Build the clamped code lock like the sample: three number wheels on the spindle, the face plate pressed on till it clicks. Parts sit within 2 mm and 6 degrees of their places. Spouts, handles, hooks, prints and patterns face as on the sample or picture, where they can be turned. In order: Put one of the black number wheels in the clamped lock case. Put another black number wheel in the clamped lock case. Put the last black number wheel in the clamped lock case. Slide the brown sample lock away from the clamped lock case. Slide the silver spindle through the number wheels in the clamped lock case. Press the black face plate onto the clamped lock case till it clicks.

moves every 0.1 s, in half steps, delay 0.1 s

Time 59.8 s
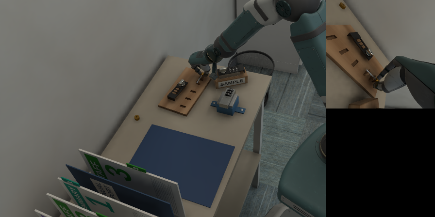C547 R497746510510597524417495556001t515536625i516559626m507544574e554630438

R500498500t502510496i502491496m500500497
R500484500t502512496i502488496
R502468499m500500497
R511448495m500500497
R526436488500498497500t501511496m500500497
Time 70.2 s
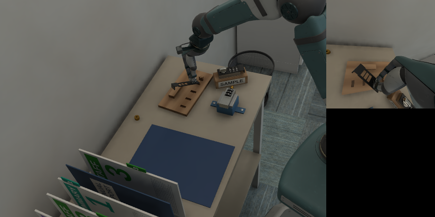C547 R488731491495593463468533589001t515534624i516556626m507545563e555626431

R521494487483534497500
R522494486484534495500
R522496486484534495500
R521496487484534495500
R521496487485536493500
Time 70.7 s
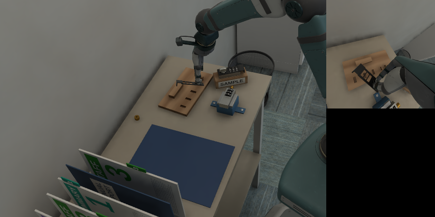C547 R493729486483586452502549587001t515534624i516556626m507545563e557625430

R521498487486536495500
R522498486488534494500
R522498486487534492500
R521496487487536492500
R518498487489536491500
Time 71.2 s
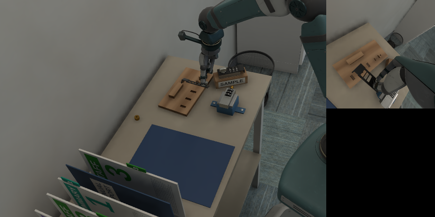C547 R499728482471581449532558575001t515534624i516556626m507545563e559624429

R519498486487536489500
R519498486489534488500
R519498486489534488500
R518498484491534487500
R517498485491536487500
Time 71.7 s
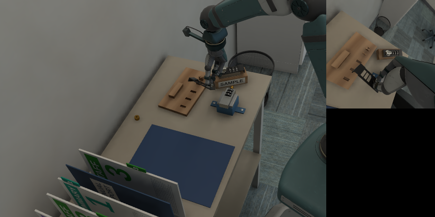C547 R503728479463579452557561556001t515534624i516556626m507545563e559624428

R517498485492536486500
R517498485492534486500
R515498487494534485500
R515500487494534485500
R515500487493534483500
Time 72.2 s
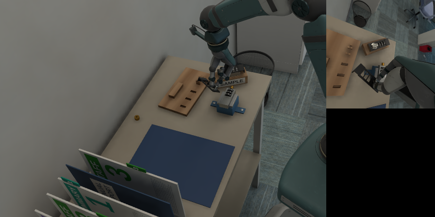C547 R507727476458581459578555528001t515534624i516556626m507545563e559623428

R515500487494532482500
R515500487496532481500
R514500485496532481500
R512500486497532480500
R512500489497532480500
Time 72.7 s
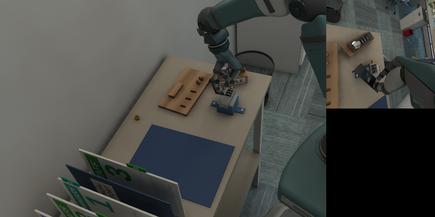C547 R512727472461587470592540497001t515534624i516556626m507545563e558624429

R512502489499532478500
R511504487501532477500
R507506490500530476500
R502510493500530476500
R499512498502528476500
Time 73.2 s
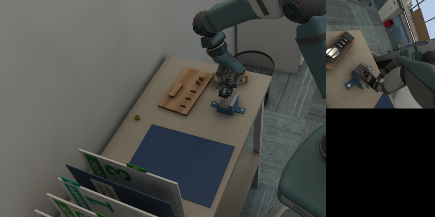C547 R515728469471593479593522471001t515534624i516556626m507545563e555626430

R499510498502522479500
R500506500501516484500
R500504500501508492500
hold
R500500500500500500500
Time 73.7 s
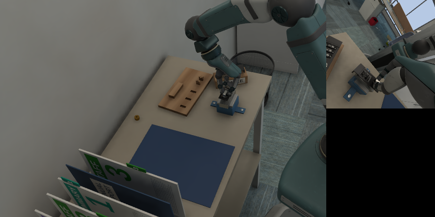C547 R515731469483597484589508455001t515534624i516556626m507545563e550630434

hold
hold
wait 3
R500502497498504494500
R499506496496506488500
R498510497
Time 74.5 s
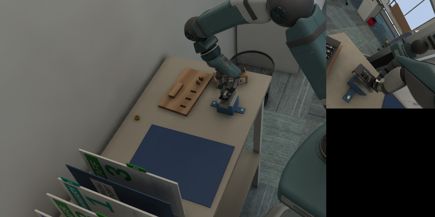C547 R515731469486598484588505453001t515534624i516556626m507545563e549630434

R500510500
R501508502
R502506503
hold
R500504500
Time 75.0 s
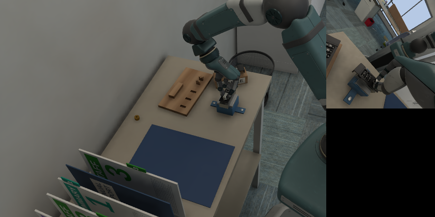C547 R515733469488598483588502452001t515534624i516556626m507545563e548632436

R500508500
R500510500
hold
hold
R501502502
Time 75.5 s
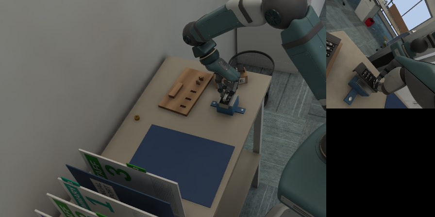C547 R515735469488598483588502452001t514534624i516555626m507545563e547633436

Rt504514496i502488496
Rt504518494i503484494
R500506500t506530486i506472486m500500501
R500512500t507540478i508463477
R500516500t507540478
R500520500500500500500i508462476m500500499
R500524500t506539479i509461475
R501528502
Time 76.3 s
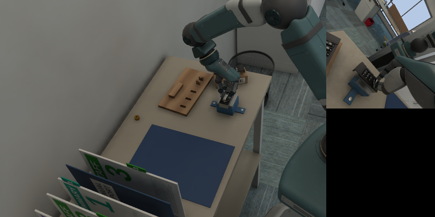C547 R515735468489598483588502452000t515535624i516555626m507545564e546633436

R501530502
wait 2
R501522502t505534484i507467481
R501514502t504527488i506473486m500501499
R503508500t503520493i504480491
R503502500t502514495i503485494
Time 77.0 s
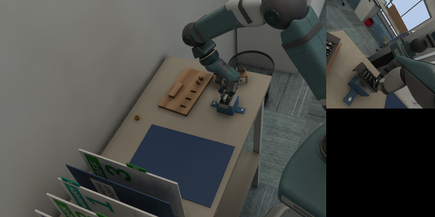C547 R515735468489598482588501452001t515534624i516555625m507545562e547633436

R503498500t501512497i502488496
R503496500t501510497i502490496
Rt500508498i501492497m500499500
R501496502t500508498i501493498m500499501
R501494502t500507498i501494498
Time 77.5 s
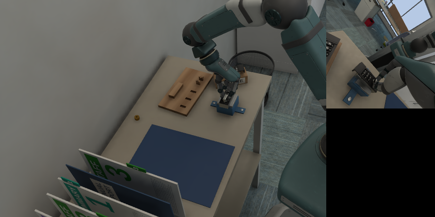C547 R515735468489598483588502452002t515533624i517555626m507546562e547633436

Ri500494498m500499502
Rt500506498i500494498m500500502
Rm500500503
Rt501507498i501493498
R500498500t501511497i502489496
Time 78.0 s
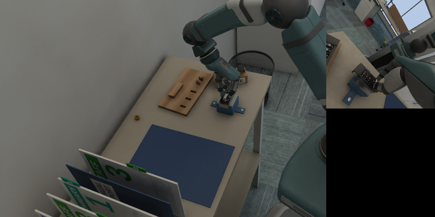C547 R515734468488598483588502452002t515533624i516556626m507545565e547632436

R500494500t501514496i502486495m500500499
R500490500499500498500m500500498
R500488500498500497500m500500497
R501492502498500497500t502514496
hold
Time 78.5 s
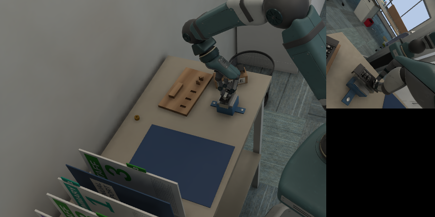C547 R515732469489598482588501452001t514534624i516555626m507545564e548632436

hold
hold
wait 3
R497504500500502497500
R497506500501504494500
R497508500
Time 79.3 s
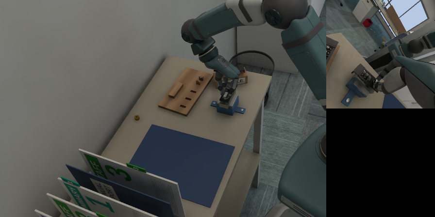C547 R515732469492598482587498451001t514534624i516555626m507545563e547633437

R500508500
R500506500
R500506500
R500508500
R500510500
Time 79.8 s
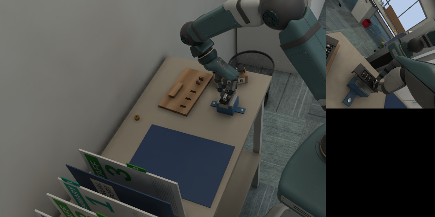C547 R515734469492598482587498450001t514534624i516555626m507545563e546634437

hold
hold
R500504500
R499504498
hold
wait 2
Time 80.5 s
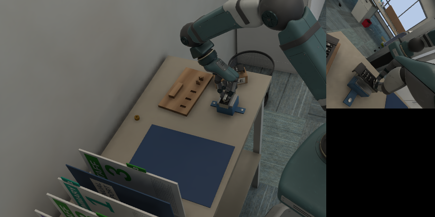C547 R515735468492598482587498450001t515534624i516555626m507545563e545634437

Rt503523491i505476489m500500501
R500506497t505536483i508465479
R500510497500498500500t506540479i509461475
R498514497t506540478m500500499
R498518497t506541478i509461475
R499522498t506540478
R498526497
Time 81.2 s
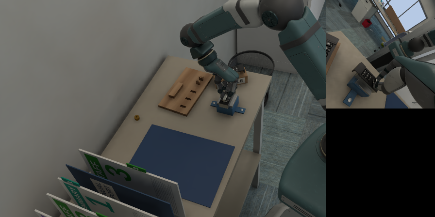C547 R515735468492598482587498451000t515534624i517554626m507545563e545635437

R499528496
hold
R498528497
hold
hold
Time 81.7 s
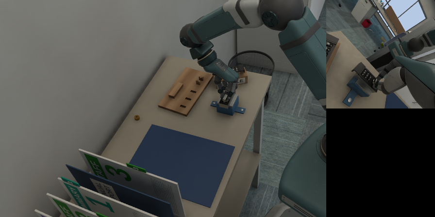C547 R514735468493598482587497451000t516535624i517554626m507545563e545635437

R500522497t503535483i506466480m500501499
R502514499t502528488i504472485
R503508500t501521492i503479490
R503502500t499514496i501484494
R504498502t499511496i501487495
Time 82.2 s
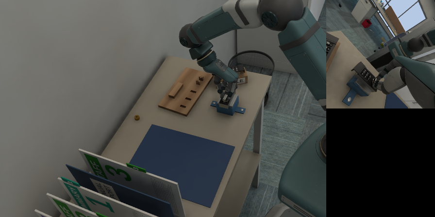C547 R514735468493598482587497451001t517534624i517555626m507546562e545635437

Rt499510497i502489496
R503496500500500500500t499508498i501491497m500500501
Rt499507498i500493497m500499501
R501498502i500494498m500499502
Rt500507498m500499502
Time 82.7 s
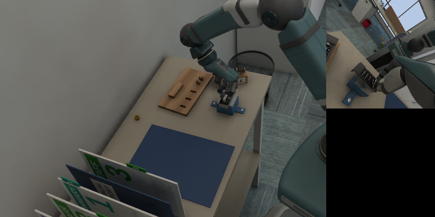C547 R515735468492598481587498451002t516533625i516555626m507545563e545634437

Ri501495499m500499503
Rt501506499
Rt501504499i501496499
Rt500502499i500499499m500500499
R499498498t500499500i499501500
Rt500497500i499503500
Rt500495500i499505500
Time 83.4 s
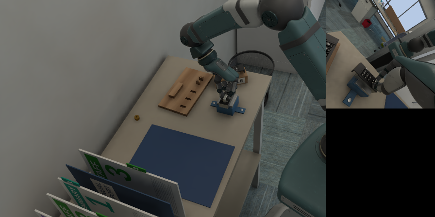C547 R514734468492598481587497451004t516532625i516557626m507544565e545634437

Ri499508499m500500502
Rt499500500i499506500
Ri500503500m499500507
R503498500t500497500i500506500
R502484499t500489500i500512500
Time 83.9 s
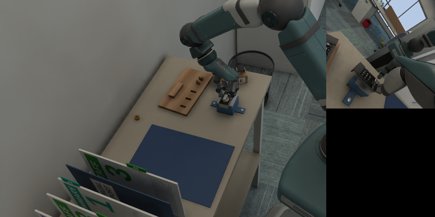C547 R514734468492598482587498451010t515529625i515564626m507544568e545634437

R502466499m500500502
R509446491m500500502
R518432484
R522432479
R519442481m500500501
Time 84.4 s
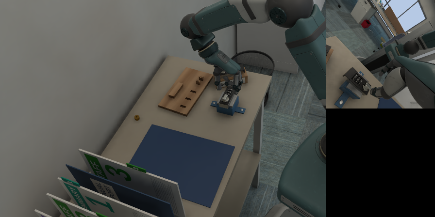C547 R516723466492598482587498451026t515518625i515576626m506544573e550629432

R514458485
R510472490
R505486496
hold
R500500500
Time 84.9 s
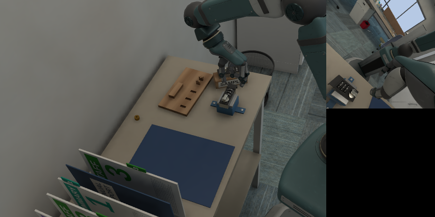C547 R520713463492598482587498451027t515518625i515576626m506544574e556625427

hold
hold
hold
hold
hold
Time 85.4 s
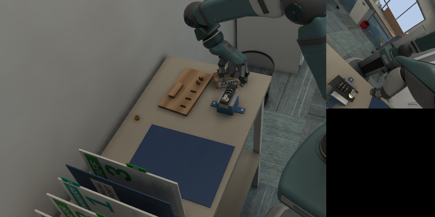C547 R520713463492598482587498451027t515518625i515576626m506544574e556625427

hold
hold
hold
hold
hold
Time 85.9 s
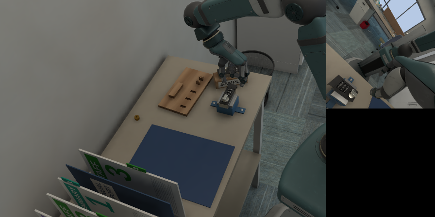C547 R520713463492598482587498451027t515518625i515576626m506544574e556625427

done
